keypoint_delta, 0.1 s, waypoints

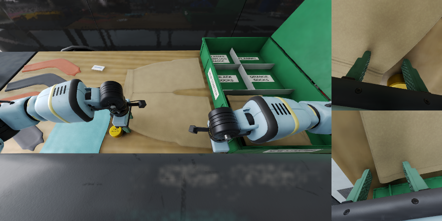R 206 503 151, 22 98 2, -1 -2 100, 60. L -171 505 245, 0 100 1, 1 1 -100, 60. Base. Head 0 58. Camera 518, 0 85 53, 100 0 0

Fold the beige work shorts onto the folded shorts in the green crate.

R500503503500499505500501487 L501502503497499508499501488 B500500500
